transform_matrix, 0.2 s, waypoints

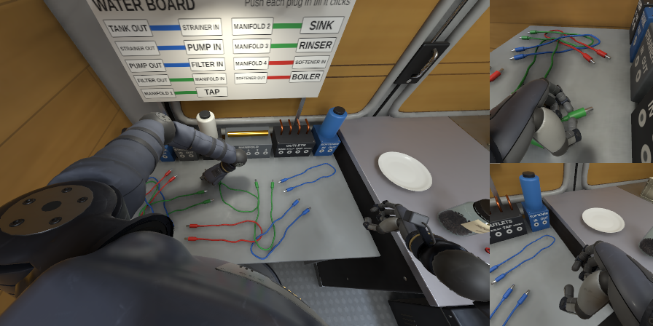R 420 -240 203, 18 47 -86, 93 -36 0, 14, tips 17 26 107, 17 67 107, 6 44 74, -10 40 66, -22 39 60. L 428 369 10, 22 45 -87, 90 -43 1, 3, tips 17 -33 107, 18 -58 109, 6 -43 65, -10 -40 58, -21 -40 52. Base. Head 25 54. Camera 117 31 701, 53 25 -81, 42 -91 0
right matrix: 0.311 0.933 0.182 0.420 0.807 -0.361 0.468 -0.240 0.502 0.001 -0.865 0.203; gripper: 0.014; thumb: 0.017 0.026 0.107; index: 0.017 0.067 0.107; middle: 0.006 0.044 0.074; ring: -0.010 0.040 0.066; little: -0.022 0.039 0.060
left matrix: 0.371 0.902 0.221 0.428 0.782 -0.432 0.450 0.369 0.501 0.006 -0.865 0.010; gripper: 0.003; thumb: 0.017 -0.033 0.107; index: 0.018 -0.058 0.109; middle: 0.006 -0.043 0.065; ring: -0.010 -0.040 0.058; little: -0.021 -0.040 0.052
base: 0.000 0.000 0.000
head: 0.434 0.948

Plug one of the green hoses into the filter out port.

right matrix: 0.310 0.933 0.185 0.419 0.807 -0.361 0.467 -0.241 0.503 0.004 -0.864 0.204; thumb: 0.017 0.025 0.106; index: 0.017 0.067 0.108; middle: 0.006 0.044 0.075; little: -0.021 0.039 0.060
left matrix: 0.478 0.824 0.304 0.426 0.730 -0.565 0.385 0.360 0.489 0.038 -0.871 0.074; gripper: 0.000; thumb: 0.019 -0.040 0.103; index: 0.020 -0.050 0.105; middle: 0.006 -0.044 0.063; ring: -0.011 -0.043 0.056; little: -0.021 -0.042 0.051
head: 0.431 0.947
